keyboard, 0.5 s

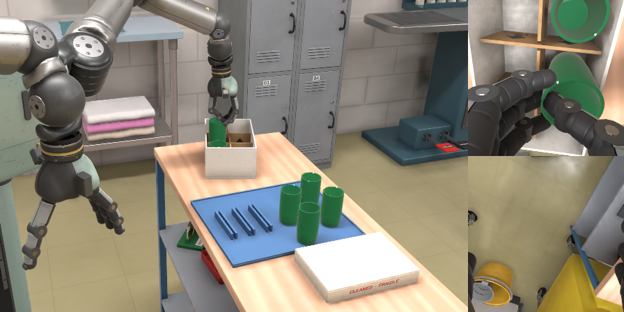R -240 517 746, 0 100 0, 66 0 75, 126, tips 0 -75 145, 23 74 147, 0 74 147, -23 74 147. L -9 679 1646, 9 100 1, -99 9 -6, 0, tips 0 6 144, 23 -1 143, 0 -8 147, -23 0 144. Base. Camera 1569, 1 44 90, 100 -3 0

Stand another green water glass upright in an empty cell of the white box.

L> a1 f38 s1 thumb 0 0 1 index 0 -1 1 middle 0 1 -1
